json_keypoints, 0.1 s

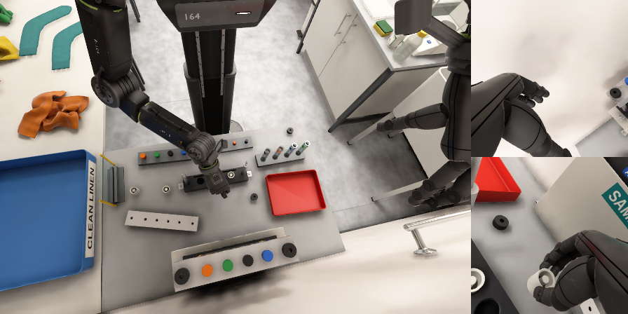R 423 -46 83, 3 1 -100, 94 34 3, 18, tips 12 24 104, 20 54 105, 5 55 104, -8 34 48, -18 34 43. L 547 157 595, 0 0 -100, -100 0 0, 81, tips 13 10 103, 18 -89 104, 3 -90 105, -11 -90 102, -24 -88 86. Base. Camera 591 -86 829, -34 14 -93, 20 98 8
{"right": {"points": [419.5, -46.3, 202.5, 404.8, -52.2, 82.0, 441.0, -39.1, 83.1], "thumb": [12.3, 23.5, 104.0], "index": [19.9, 54.2, 105.0], "middle": [4.5, 55.0, 104.2], "ring": [-8.0, 34.0, 48.3], "little": [-18.1, 34.3, 43.4]}, "left": {"points": [547.0, 157.0, 715.1, 496.3, 156.9, 595.3, 596.9, 156.9, 595.0], "thumb": [12.6, 10.3, 103.3], "index": [17.7, -89.0, 104.3], "middle": [3.3, -89.5, 105.2], "ring": [-10.5, -90.1, 102.1], "little": [-23.7, -87.9, 85.7]}, "base": [0.0, 0.0, 0.000]}

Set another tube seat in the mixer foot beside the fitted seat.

{"right": {"points": [375.0, -38.4, 198.0, 366.3, -41.8, 77.8, 388.4, -33.6, 78.3], "thumb": [15.3, 39.5, 99.0], "index": [18.4, 45.2, 102.1], "middle": [4.5, 48.4, 101.5], "ring": [-8.1, 34.2, 48.1], "little": [-17.8, 34.2, 43.5]}, "left": {"points": [547.1, 157.0, 715.0, 496.7, 157.0, 595.1, 597.3, 157.0, 595.0]}, "base": [0.1, 0.0, 0.000]}
